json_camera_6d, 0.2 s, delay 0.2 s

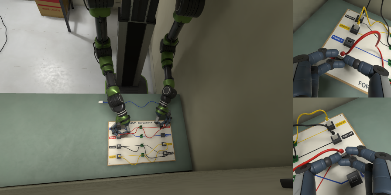R -175 242 1091, -26 92 30, -96 -28 3, 0, tips 0 -10 129, 12 15 132, -12 -2 126. L 116 190 1174, 13 92 38, -88 29 -38, 1, tips 0 10 130, 12 -15 131, -12 -1 128. Base. Camera 1162, 18 -41 -89
{"right": {"position": [-0.175, 0.242, 1.091], "rotation": [-0.108, 0.284, -0.953, -0.960, -0.277, 0.026], "gripper": 0.000, "thumb": [0.000, -0.010, 0.129], "index": [0.012, 0.015, 0.132], "middle": [-0.012, -0.002, 0.126]}, "left": {"position": [0.116, 0.190, 1.174], "rotation": [0.456, 0.283, -0.843, -0.880, 0.285, -0.380], "gripper": 0.001, "thumb": [0.000, 0.010, 0.130], "index": [0.012, -0.015, 0.131], "middle": [-0.012, -0.001, 0.128]}, "base": [0.000, 0.000, 0.000]}

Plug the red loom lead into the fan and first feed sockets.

{"right": {"position": [-0.173, 0.244, 1.090], "rotation": [-0.143, 0.260, -0.955, -0.955, -0.288, 0.065], "gripper": 0.000, "thumb": [0.000, 0.007, 0.116], "index": [0.012, -0.004, 0.122], "middle": [-0.012, -0.006, 0.123]}, "left": {"position": [0.110, 0.190, 1.172], "rotation": [0.496, 0.266, -0.827, -0.860, 0.284, -0.424], "gripper": 0.000, "thumb": [0.000, 0.005, 0.128], "index": [0.012, -0.002, 0.123], "middle": [-0.012, -0.001, 0.127]}, "base": [0.000, 0.000, 0.000]}
